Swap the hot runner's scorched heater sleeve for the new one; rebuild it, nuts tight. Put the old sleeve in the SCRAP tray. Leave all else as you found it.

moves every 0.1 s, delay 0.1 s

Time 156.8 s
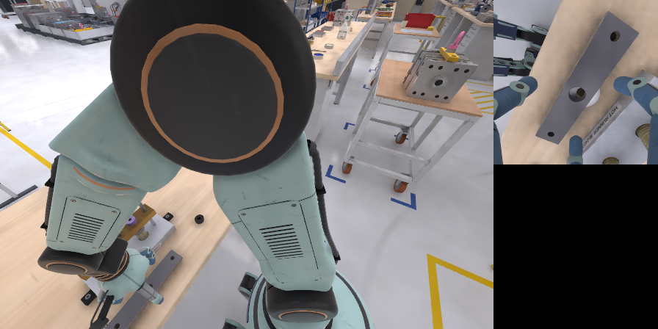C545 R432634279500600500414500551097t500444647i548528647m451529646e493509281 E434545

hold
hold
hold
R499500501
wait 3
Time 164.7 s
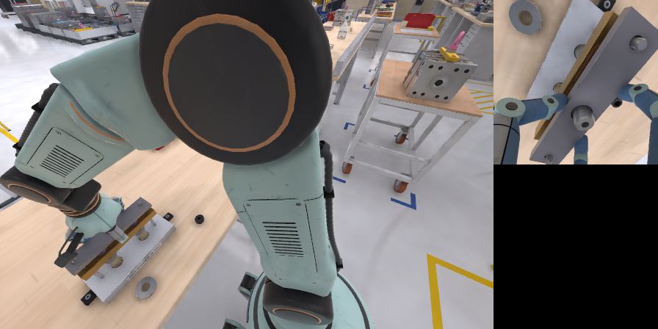C545 R413612303485598510415482549069t500481643i543535646m457534647e497508283 E434545

R503499501
R503499501
R502500501500500499500
R501501501498500497500
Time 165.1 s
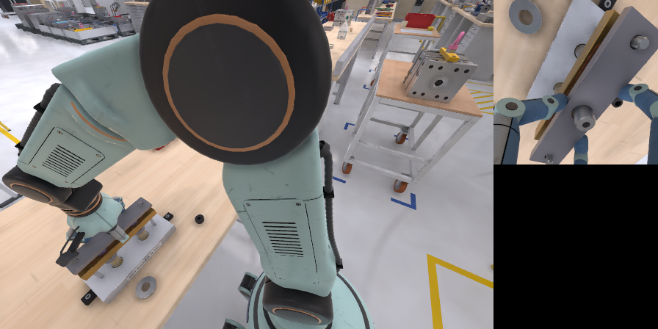C545 R413612304485598510415482549069t500481643i543535646m457534647e497508283 E434545

R500502501497500496500
R499503501498500496500
R499502500499500497500
hold
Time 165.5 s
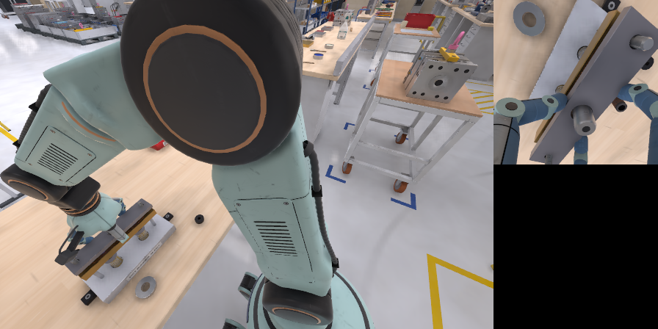C545 R412614304490599507414487550069t500481643i543534647m457534647e493509284 E434545

hold
R500499500t500528481i498494500m502495499
R500501500t500512494i500497500m500497500
Rt500499500i501499500m500499500
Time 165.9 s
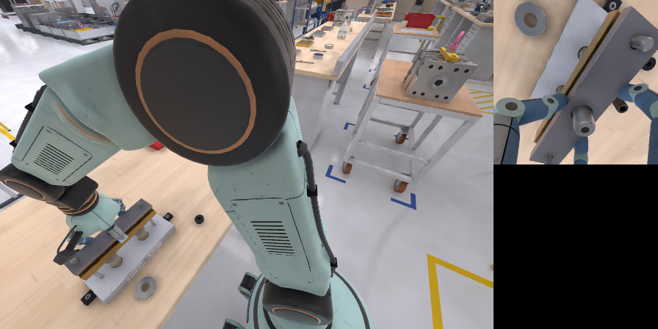C545 R412614304491599507414489550070t500482643i543535646m457535647e492509284 E434545

R498499502t500495501i502499501m498499501
R494499504t500494501i504500501m496500501
R492496505t500471502i514504500m484504500
R493485504t500462501i512499500m487500499
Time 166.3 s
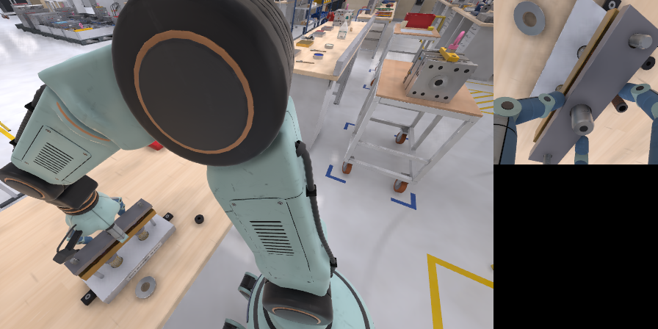C545 R411614304491599507414489550078t500476644i545537647m455536648e492510284 E434545

R496475502499500499500t500466500i506495500m493497499
R499473500496500495500t500488500i498493500m501494499
R500477500493500491500t500502501i494494500m505494500
R499487501495500493500i493494500m507495500
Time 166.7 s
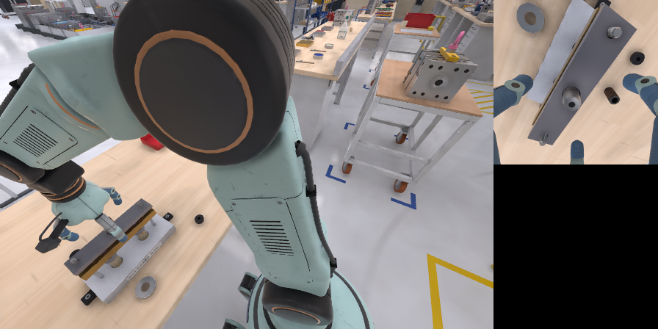C545 R410604305496600503414495550109t500439646i554533647m445533647e490510285 E434545

Rm506496500
hold
hold
hold
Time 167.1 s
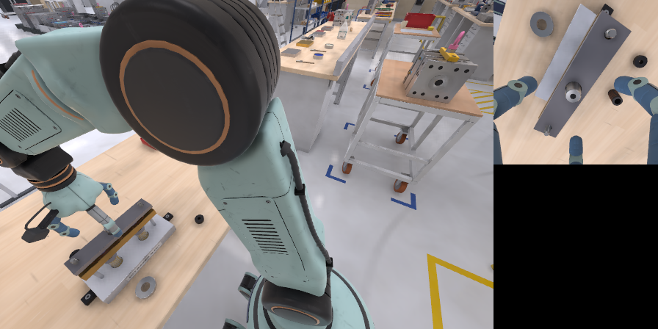C545 R410601305500600500414500550097t500443647i549528647m451529647e489511285 E434545

R504493495t500502500i496497500m504497500
R509487488t500508500i490494500m510494500
R519488475t500508500i490494500m510494500
R528493465t500508500i491495500m509495500
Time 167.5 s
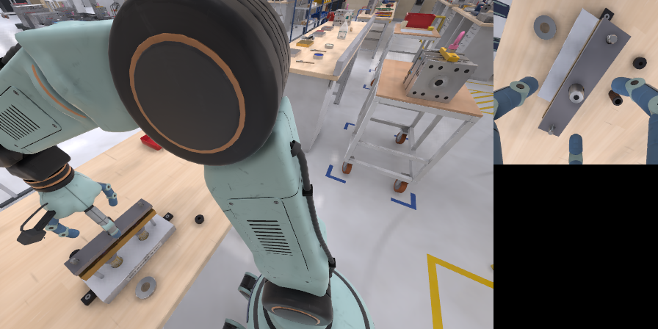C545 R412598302500600500414500550084t500448647i542524647m457525647e495508283 E434545

R533500459t500504500i496498500m504497500
R532510460t500504500i497499500m503498500
R523527470t500505500
R514543482i494497499m506497499
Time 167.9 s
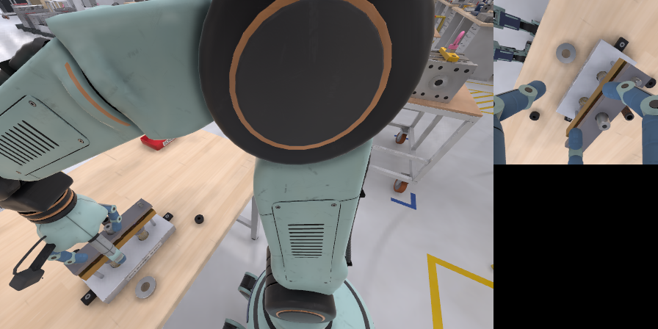C545 R426600285499600501414499550071t500455647i537521647m463521647e506506281 E434545

R506553492t500515497i481489494m519489494
R501555498t500501500i501500500m499500500
R500553500m494503501
R500549500
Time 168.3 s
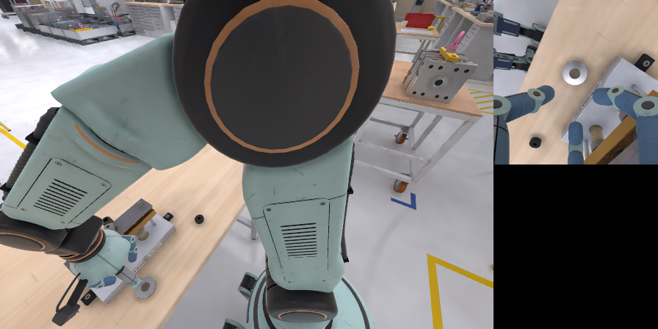C545 R428623282500600500414500550053t500463646i529517645m471516645e495508281 E434545

R500537500
R500524500
R500512500
hold
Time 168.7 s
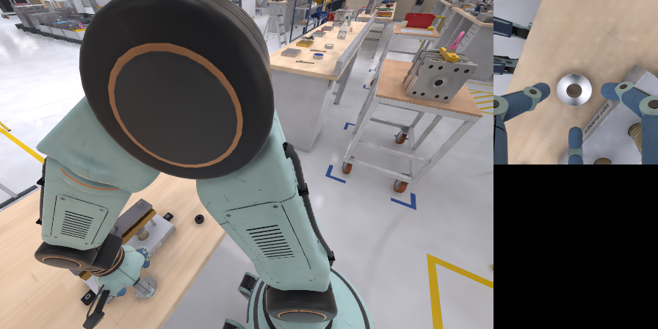C545 R428637282500600500414500550066t500459647i536520647m464520646e487511282 E434545

hold
hold
R501506499
R502513499
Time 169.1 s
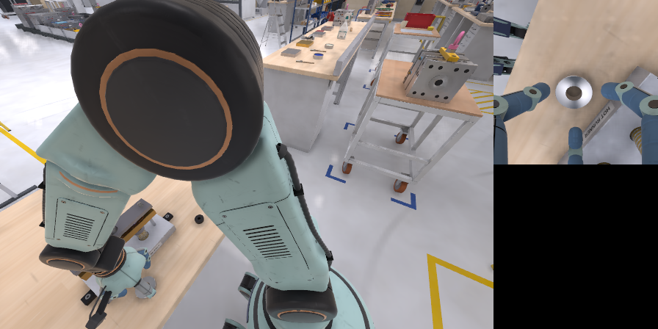C545 R428638282500600500414500550066t500459647i536521647m464520646e487511282 E434545

R502516499
R501514499
R500511500
R500508500
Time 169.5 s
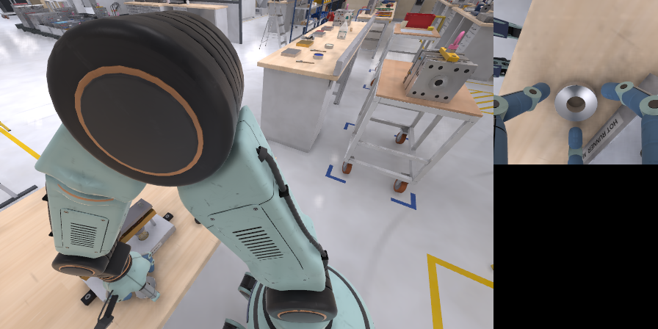C545 R429644281500600500413500550066t500459647i536521647m464520646e483513282 E434545

hold
hold
hold
R500501500t500512500i490494500m510495500
R500500500
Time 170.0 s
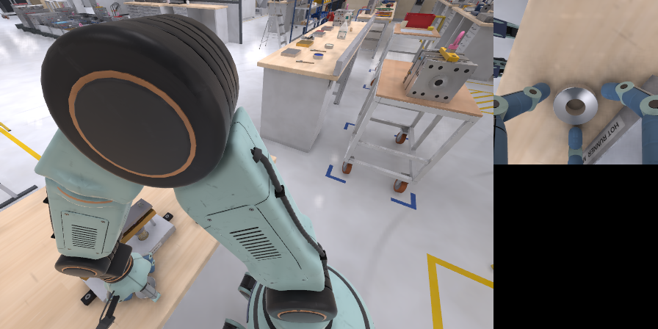C545 R429645281500600500413500550063t500461647i534520647m466520646e482513282 E434545

Rt500507500i493496500m507497500
Rt500507498i490494497m510494497
Rt500515494i480489491m519489492
Rt500522490i473484485m526485486
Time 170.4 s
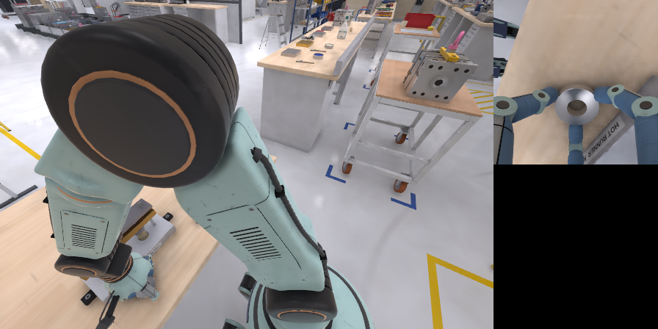C545 R429645281500600500414500550045t500469646i527515646m473515646e482513282 E434545

Ri474485486
Rm525487487
Rt500519492
R500498500
R500489500
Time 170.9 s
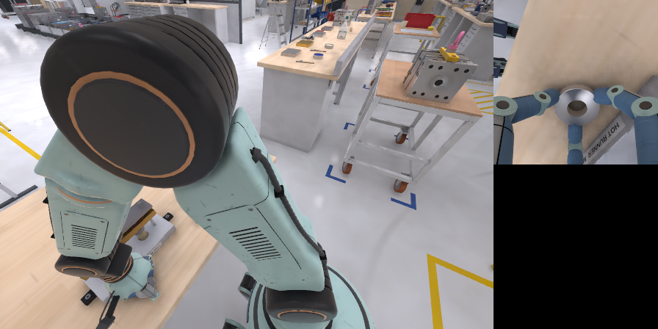C545 R429645281500600500414500550043t500471645i526515645m474514645e482513282 E434545

R501477500
R501461500
R500450500
R499444501500498500500
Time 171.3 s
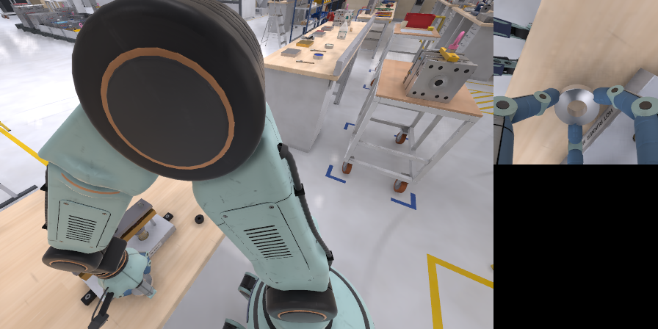C545 R429633281500600500414500550043t500471645i526515645m474514645e494509281 E434545

R497442503500495500500
R494444508500492500500i474484486m525490488
R489447514500490499500
R481457524500488499500
